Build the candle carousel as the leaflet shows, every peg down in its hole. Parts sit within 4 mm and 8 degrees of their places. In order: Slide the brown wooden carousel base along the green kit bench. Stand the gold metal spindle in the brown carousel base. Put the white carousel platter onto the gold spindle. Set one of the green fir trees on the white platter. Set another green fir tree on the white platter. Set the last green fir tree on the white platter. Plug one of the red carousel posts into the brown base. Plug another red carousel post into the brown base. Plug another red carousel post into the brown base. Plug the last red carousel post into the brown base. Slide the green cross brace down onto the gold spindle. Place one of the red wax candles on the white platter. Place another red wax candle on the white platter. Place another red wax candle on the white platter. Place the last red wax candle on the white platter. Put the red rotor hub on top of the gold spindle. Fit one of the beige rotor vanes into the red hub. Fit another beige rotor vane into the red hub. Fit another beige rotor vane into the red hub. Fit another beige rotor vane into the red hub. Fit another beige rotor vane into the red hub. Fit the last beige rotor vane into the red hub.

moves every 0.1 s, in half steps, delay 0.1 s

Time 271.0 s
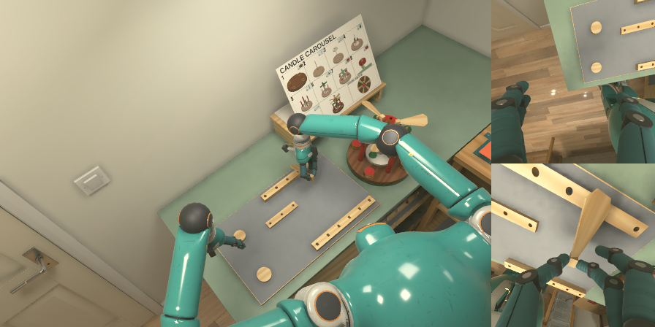C555 R517795439512597477542516589023t500486646i512541646m488511647e574726417 L446743344500600500593500536126t500575645i512426647m488426647e440711274

R503478500500506500500
R506462501503508500500
R509448498503510500500
R512430499503514500500
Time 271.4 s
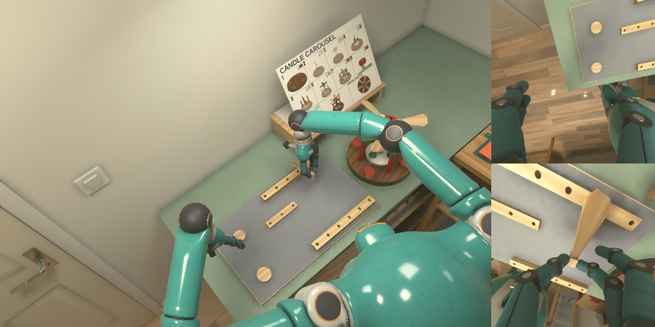C555 R518788439510597478547515587023t500486646i512541646m488511647e577720418 L446743344500600500593500536126t500575645i512426647m488426647e440711274

R513420500503518500500e527442502
R514412499503518500500e526438498
R514410499503518500500
R514408499503518500500
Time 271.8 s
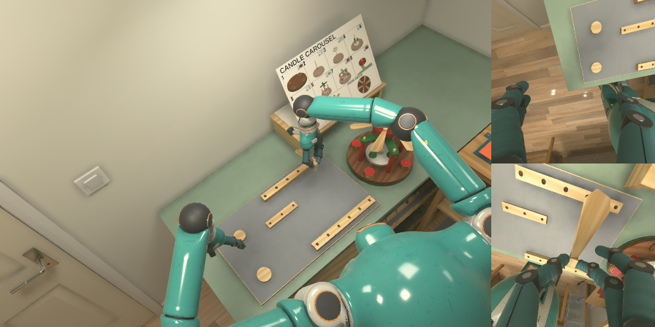C555 R521769439507597479558514581023t500486646i512541646m488511647e583708418 L446743344500600500593500536126t500575645i512426647m488426647e440711274

R518412501504520499500
R528416507504520499500
R540420513503522500500e540450493
R553432520504526499500
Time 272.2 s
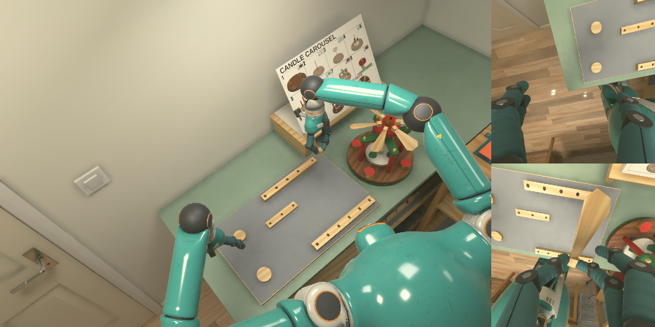C555 R527751440503598480569512571023t500486646i512541646m488511647e591698417 L446743344500600500593500536126t500575645i512426647m488426647e440711274

R562446528507532500500
R571464534507536500500
R577476539507536500500
R581486541506534498500
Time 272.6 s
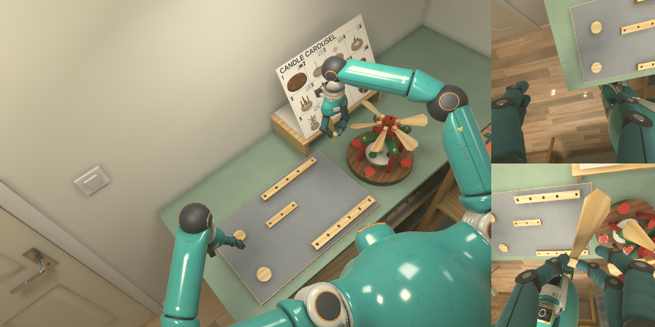C555 R542742447499599485585509552023t500486646i512541646m488511647e605691417 L446743344500600500593500536126t500575645i512426647m488426647e440711274

R581492541505532496500e564486499
R581496541505532496500e560488497
R580496542506532498500e558490496
R580496542508530497500
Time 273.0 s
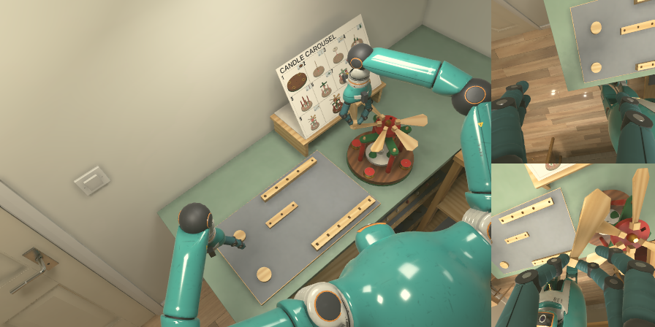C555 R559741456497599489595506530023t500486646i512541646m488511647e619688417 L446743344500600500593500536126t500575645i512426647m488426647e440711274

R581496541506530495500
R581496541505530496500
R580498542505532496500
R576500540506534495500
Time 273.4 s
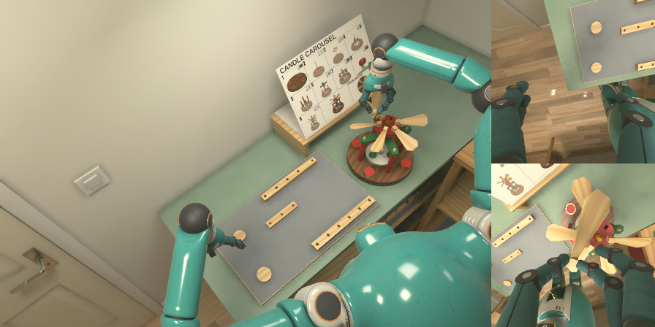C555 R577740465498600493600503508023t500486646i512541646m488511647e630689417 L446743344500600500593500536126t500575645i512426647m488426647e440711274

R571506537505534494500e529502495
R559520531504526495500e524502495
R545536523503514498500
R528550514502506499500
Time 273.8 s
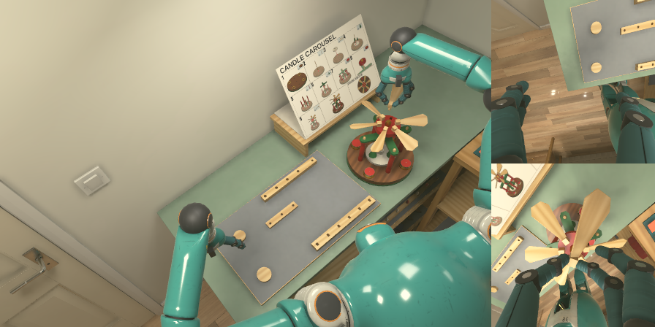C555 R590745472500600496599500489023t500486646i512541646m488511647e636690416 L446743344500600500593500536126t500575645i512426647m488426647e440711274

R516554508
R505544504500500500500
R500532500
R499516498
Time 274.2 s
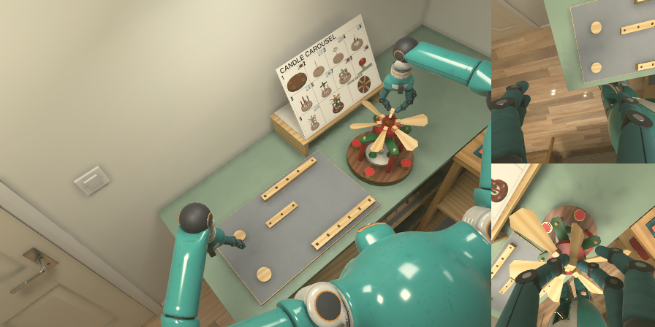C555 R592754473500600496599499488023t500486646i512541646m488511647e638693417 L446743344500600500593500536126t500575645i512426647m488426647e440711274

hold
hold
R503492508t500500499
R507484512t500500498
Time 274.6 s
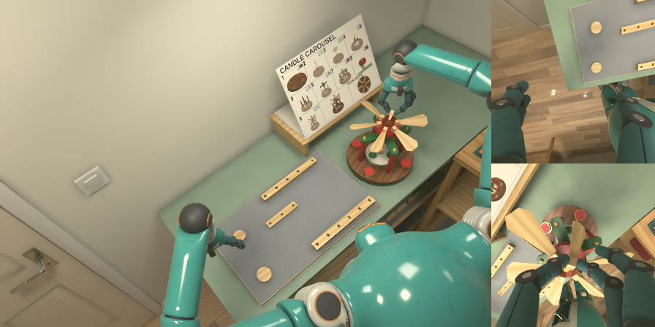C555 R592754474500600496599499488023t500486646i512541646m488511647e638694418 L446743344500600500593500536126t500575645i512426647m488426647e440711274

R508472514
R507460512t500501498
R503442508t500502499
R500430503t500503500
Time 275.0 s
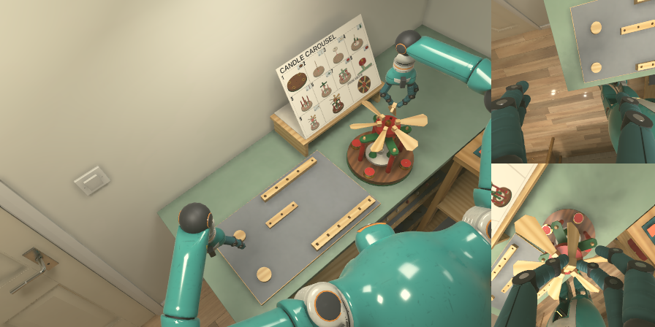C555 R594746476500600496599500488024t500485644i512541646m488511647e636692417 L446743344500600500593500536126t500575645i512426647m488426647e440711274

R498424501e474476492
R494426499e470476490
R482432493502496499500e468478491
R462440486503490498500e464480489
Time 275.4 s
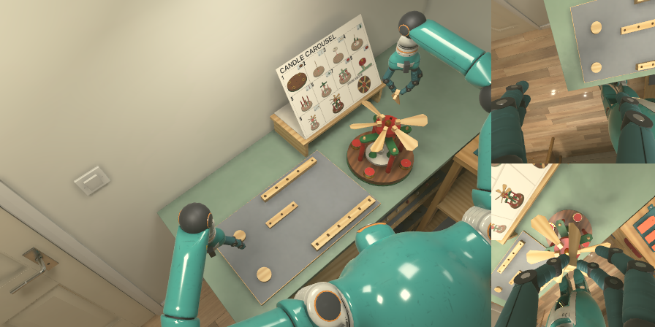C555 R592730475500600497599500489023t500486645i512541646m488511647e630687415 L446743344500600500593500536126t500575645i512426647m488426647e440710274

R437472477506478495500e466482491
R417492470511468494500e469480489
R408506464512464493500e466480488
R405510464514466495500
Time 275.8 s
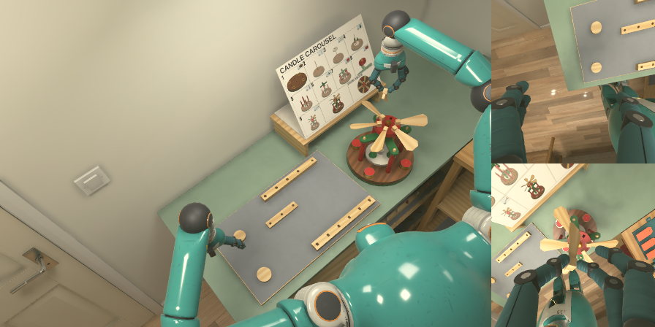C555 R576727470504600504599496510023t500486645i512541646m488511647e623683413 L446743344500600500593500536126t500575645i512426647m488426647e440711274

R404512463513466498500
R404510463512466499500
R405514464513466500500
R406522469514464499500e456494491
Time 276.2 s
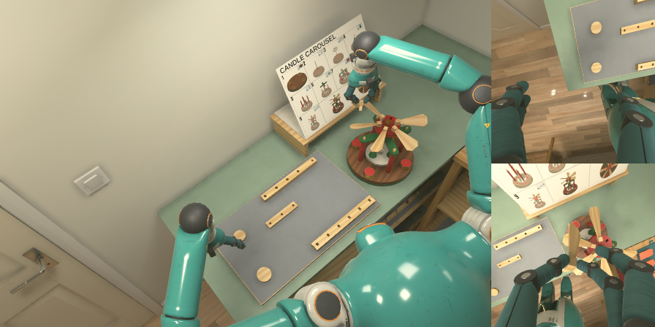C555 R555729462503599515594492533023t500486645i512541646m488511647e614682412 L446743344500600500593500536126t500575645i512426647m488426647e440711274

R411530472514464499500e457498493
R415536477514464502500e460504497
R420548483511468504500e464514505
R424556490510472503500e462520506
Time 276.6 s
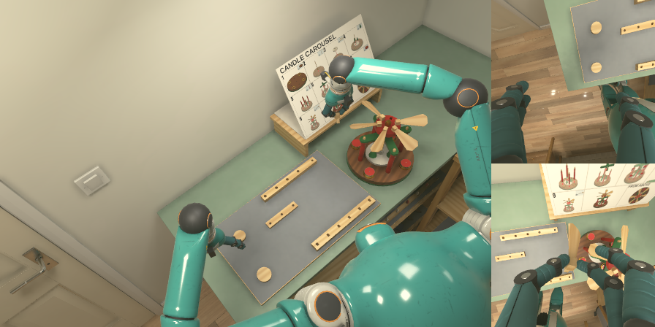C555 R536736457498597526582487555023t500486645i512541646m488511647e605682411 L446743344500600500593500536126t500575645i512426647m488426647e440711274

R431562495510476503500e460526510
R438562497508478504500e466526508
R446572501506478505500e468532514
R448574504508478504500
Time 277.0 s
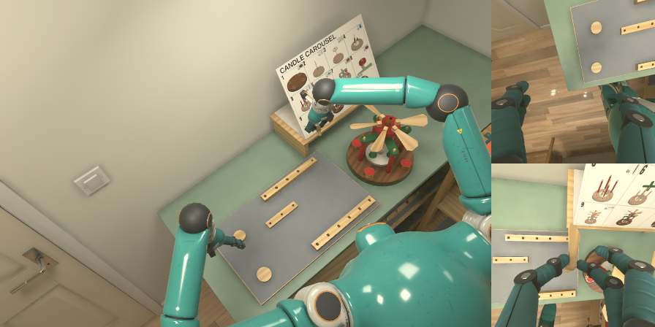C555 R523750457491595531572485568023t500486645i512541646m488511647e597689413 L446743344500600500593500536126t500575645i512426647m488426647e440710274

R450574507508480504500
R450572507506480505500
R452572506506480505500
R452572506506480505500e468540507
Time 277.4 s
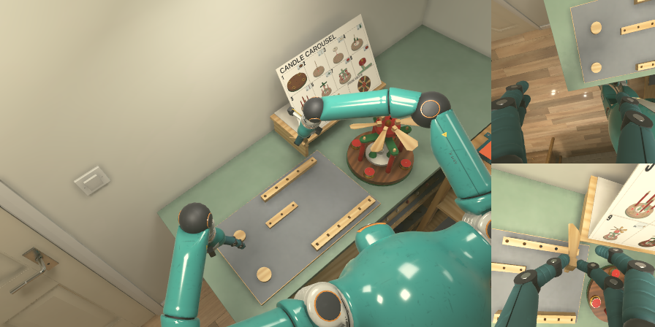C555 R512766459484593534562483577023t500486645i512541646m488511647e590698416 L446743344500600500593500536126t500575645i512426647m488426647e440711274

R456568505506482505500
R461558505505484504500
R471544505505488504500
R480528503502492503500
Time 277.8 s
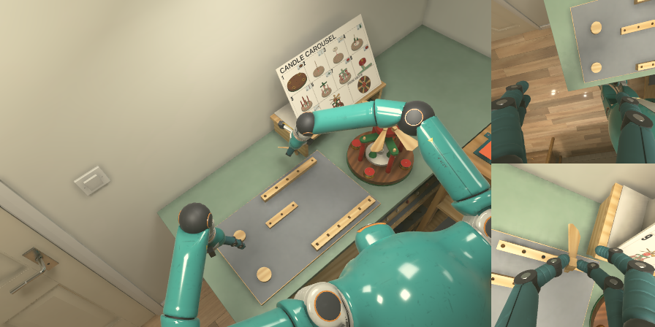C555 R503779460478591536553481583023t500486645i512541646m488511647e584706417 L446743344500600500593500536126t500575645i512426647m488426647e440711274

R491514502501496502500
hold
hold
hold
R507508492496500498500
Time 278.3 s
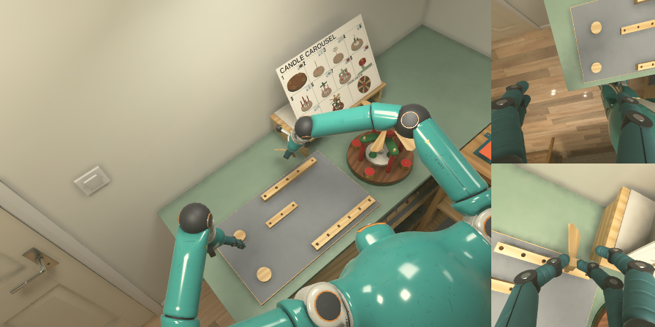C555 R502781460476590536551480583023t500486645i512541646m488511647e583707418 L446743344500600500593500536126t500575645i512426647m488426647e440711274

R512516483494500495500
R519522475492500493500
R521524471490500493500
R523528470488500491500
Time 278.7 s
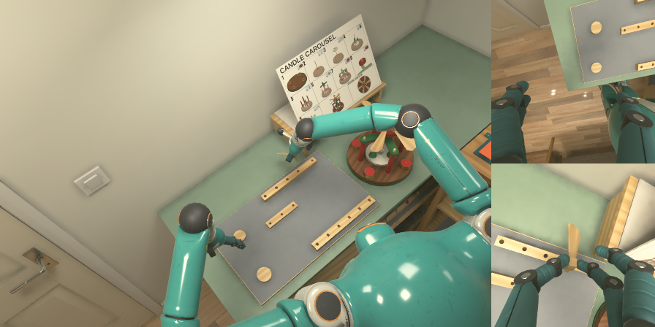C555 R505784456480593532551482584023t500486645i512541646m488511647e585708419 L446743344500600500593500536126t500575645i512426647m488426647e440711274

R523528470487500490500
R523530470486500491500
R522530473484500489500e497512502
R521532474481500485500
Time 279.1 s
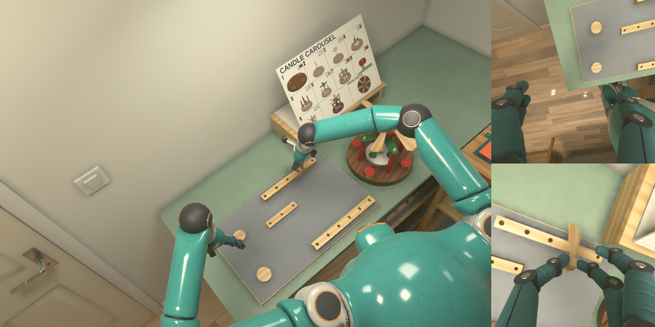C555 R510791450486597522550488586023t500486645i512541646m488511647e585710420 L446743344500600500593500536126t500575645i512426647m488426647e440711274

R518532474480500483500
R518534474477500483500
R518530474477500483500
R517528477477500483500
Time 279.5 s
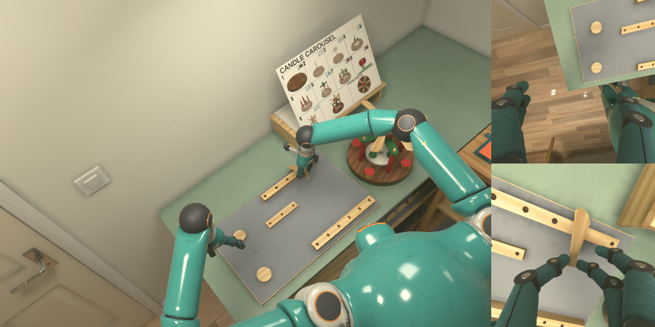C555 R514798444498600506548495587023t500486645i512541646m488511647e582717420 L446743344500600500593500536126t500575645i512426647m488426647e440710274

R514528479477500483500
R509524486479500486500
R507520490483500488500
R504514495487500490500
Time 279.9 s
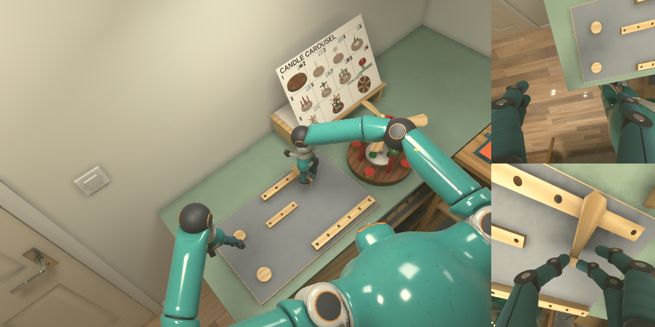C555 R517803440509599490548504588023t500486645i512541646m488511647e577726419 L446743344500600500593500536126t500575645i512426647m488426647e440710274

R503508498492500493500
R502504499
R500502500499500498500
hold
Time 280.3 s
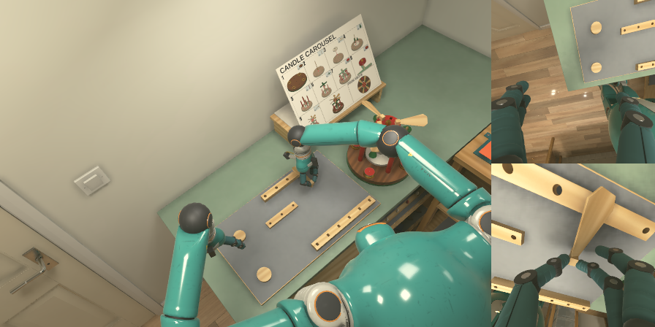C555 R518805439513598485548506587023t500486645i512541646m488511647e575729417 L446743344500600500593500536126t500575645i512426647m488426647e440710274

R500500500
hold
R500500500501500502500
R500502500504500502500
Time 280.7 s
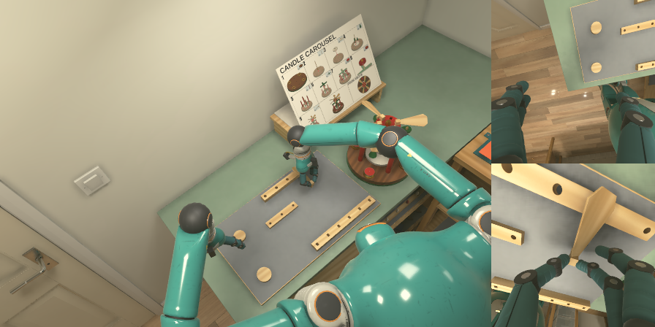C555 R518805439514598485548507587023t500486645i512541646m488511647e575729418 L446743344500600500593500536126t500575645i512426647m488426647e440710274

R500504500505500504500
R502504499506500505500
R502504499505500504500
R501504502504500502500
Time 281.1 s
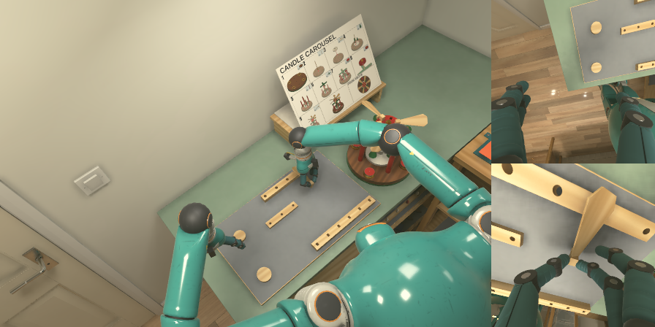C555 R518806439511599489548504587023t500486645i512541646m488511647e577727419 L446743344500600500593500536126t500575645i512426647m488426647e440710274

R500506503
R497506502501500502500
R497508502
R498508504
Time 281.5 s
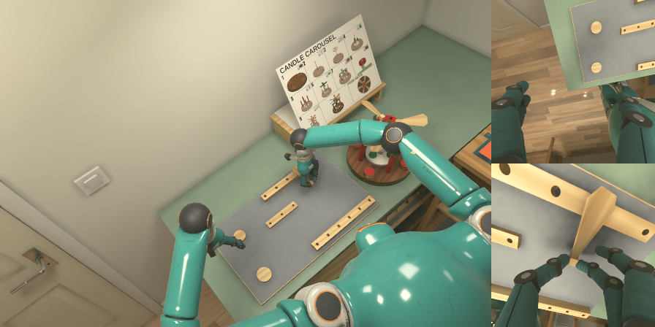C555 R517807439510599490548504588023t500486645i512541646m488511647e577727419 L446743344500600500593500536126t500575645i512426647m488426647e440710274

R500506503
hold
hold
R500500500t500499500m500492496
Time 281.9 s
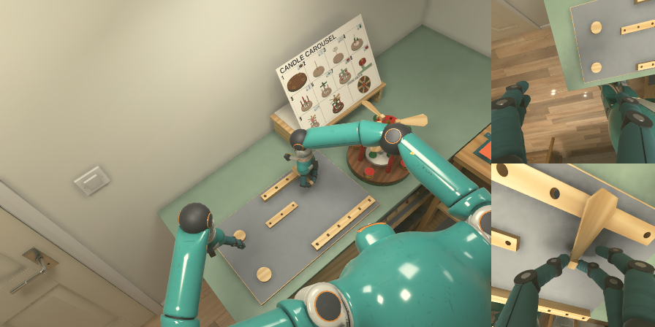C555 R517808440510599490548504588023t500486645i512541646m488511647e577728419 L446743344500600500593500536126t500575645i512426647m488426647e440710274

Rt500499501m500489495
hold
hold
Rt500505499
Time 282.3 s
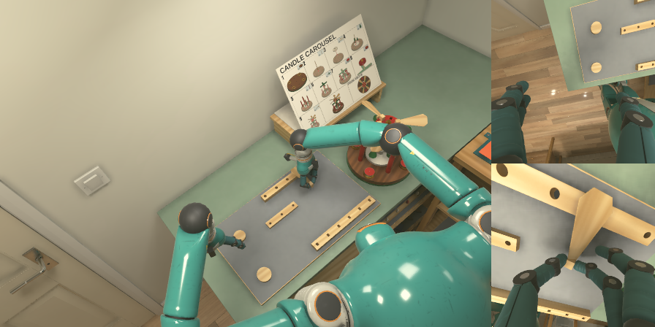C555 R517808440510599490548504588024t500483647i512541646m488507645e577728419 L446743344500600500593500536126t500575645i512426647m488426647e440710274

Rt500508497
hold
hold
hold
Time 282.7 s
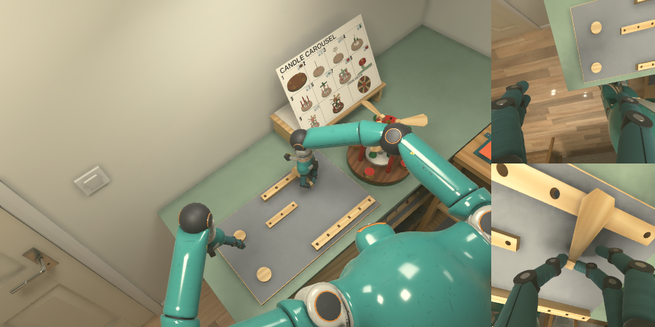C555 R517808440510599490548504588023t500484646i512541646m488507645e577728419 L446743344500600500593500536126t500575645i512426647m488426647e440710274

R500488500
R500472500e503476500
R504454495e508462501
R507448490e514458502
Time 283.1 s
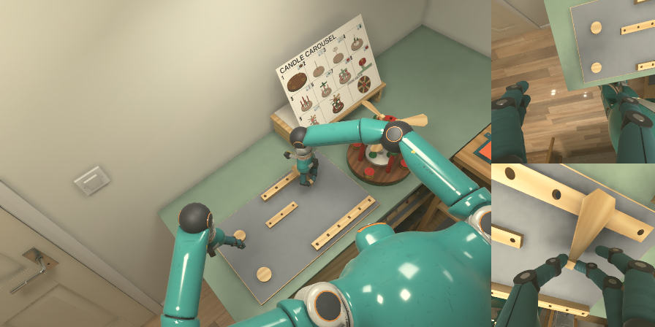C555 R518803439510599490548504588023t500484646i512541646m488508645e578724419 L446743344500600500593500536126t500575645i512426647m488426647e440711274

R507448490
R507464490
R505480494
R500492497
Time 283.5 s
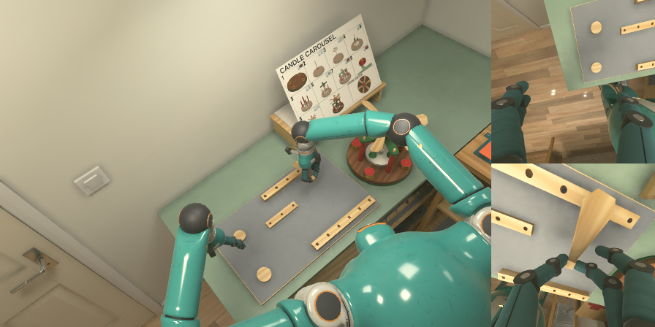C555 R519794437510599490548504588023t500484646i512541646m488508645e581717419 L446743344500600500593500536126t500575645i512426647m488426647e440711274

hold
R500500500
hold
R500498500
R501486502500504500500
R504470502500506500500
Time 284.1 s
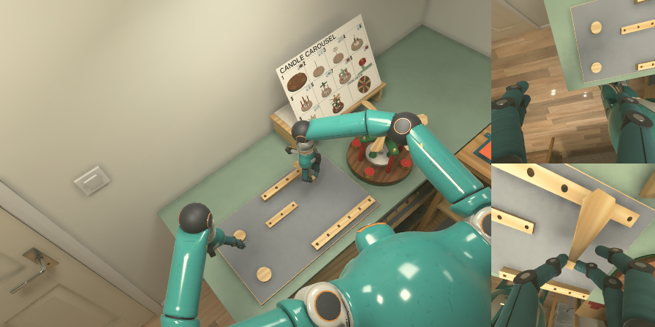C555 R519794437510599490548504587023t500484646i512541646m488508645e581717419 L446743344500600500593500536126t500575645i512426647m488426647e440711274

R507448502498510501500
R511432502498514501500
R511416502500518503500
R514406502500518503500e521444491
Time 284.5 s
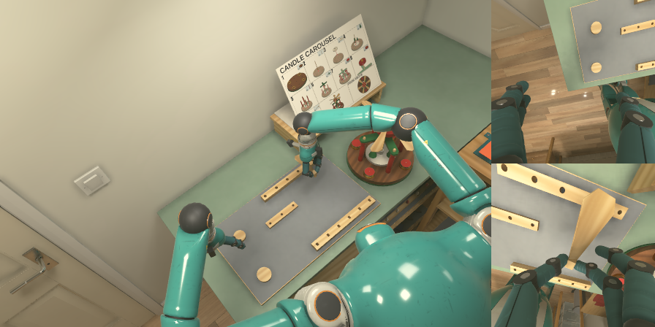C555 R521782437508599489556505583023t500484646i512541646m488508645e586709419 L446743344500600500593500536126t500575645i512426647m488426647e440711274

R515400504498520501500
R518400504498520501500
R527406509498522501500
R539410518498524501500
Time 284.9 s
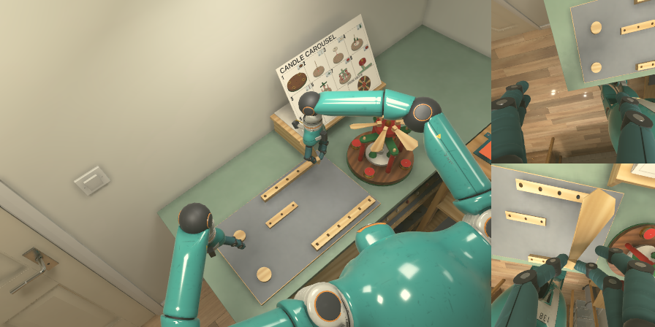C555 R524760438504599487567507574023t500484646i512541646m488508645e591698417 L446743344500600500593500536126t500575645i512426647m488426647e440711274

R556424528500528503500e555460496
R570438532499532506500e570464502
R580458540499536506500e582472503
R587478545498538504500
